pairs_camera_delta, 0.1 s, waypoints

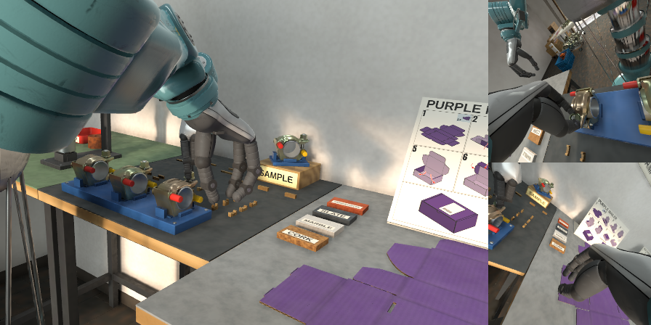R -29 41 578, -5 96 26, 81 -11 57, 16, tips 15 31 124, 21 62 125, 4 63 125. L -113 18 845, -6 97 25, -8 -26 96, 3, tips 15 -34 124, 17 -61 125, 7 -44 64. Base. Camera 335, 6 -97 -25

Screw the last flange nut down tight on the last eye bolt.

R: position x=-1 y=+0 z=+0 rotation rx=-0.2 ry=-0.1 rz=+0.3 grip=+1 thumb thumb_x=+0 thumb_y=+1 thumb_z=+0 index index_x=+0 index_y=+0 index_z=+0 middle middle_x=+0 middle_y=+1 middle_z=+0 | L: position x=+1 y=+0 z=+0 rotation rx=-2.7 ry=+47.5 rz=+12.7 grip=-3 thumb thumb_x=+1 thumb_y=-15 thumb_z=-5 index index_x=+2 index_y=+14 index_z=-5 middle middle_x=+0 middle_y=-1 middle_z=-1 | base forward=+0 left=+0 turn_left=+0.0
